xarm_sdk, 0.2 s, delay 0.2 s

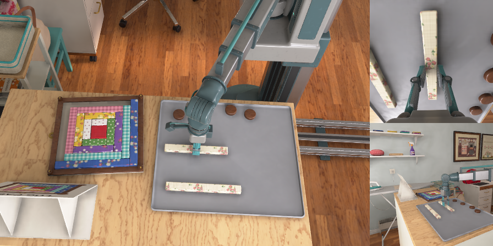R 323 593 30, 0 0 -100, -1 -100 0, 27. Camera 373 1256 1220, -1 -54 -84, -100 -3 3
arm.set_servo_cartesian([322.5, 593.5, 29.6, 180.0, 0.0, -0.4])
arm.set_gripper_position(235)

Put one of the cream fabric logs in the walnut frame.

arm.set_servo_cartesian([363.5, 573.4, 72.9, 180.0, -0.1, 0.1])
arm.set_gripper_position(150)
